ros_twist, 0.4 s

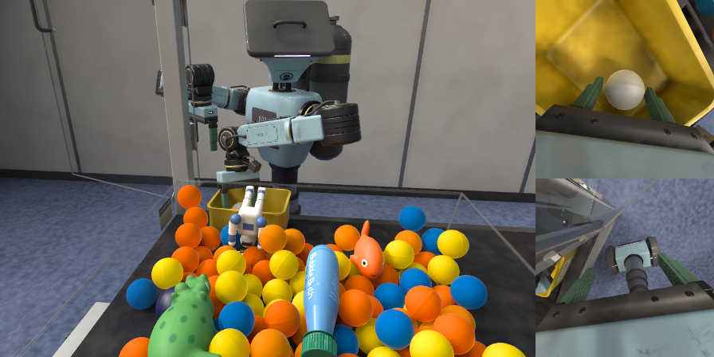R 357 10 1056, 0 0 -100, 0 -100 0, 110. L 386 257 914, 11 26 -96, 97 -22 5, 73. Camera 895 1017 1390, -58 -72 -38, -78 62 0

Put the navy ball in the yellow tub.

right_twist: {linear: {x: 0.000, y: 0.000, z: 0.000}, angular: {x: 0.00, y: 0.00, z: 0.00}}
right_gripper: {position: 0.110}
left_twist: {linear: {x: -0.003, y: -0.002, z: 0.118}, angular: {x: 0.00, y: 0.00, z: 0.00}}
left_gripper: {position: 0.073}
